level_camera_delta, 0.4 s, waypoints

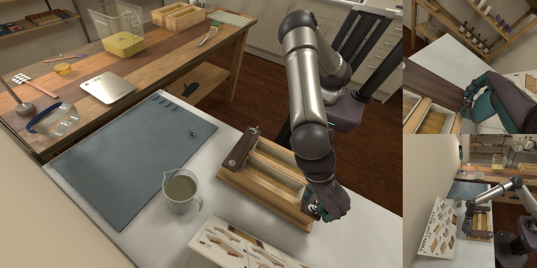R 344 514 195, 0 100 0, 78 0 -63, 23, tips 15 18 124, 24 55 126, 7 58 126, -10 40 66, -22 39 60. Base. Camera 625, 4 76 65, 100 -5 0

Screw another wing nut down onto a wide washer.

R500502497500605501484t500513498i499496498m499494497r500500498l501501498 B500500500
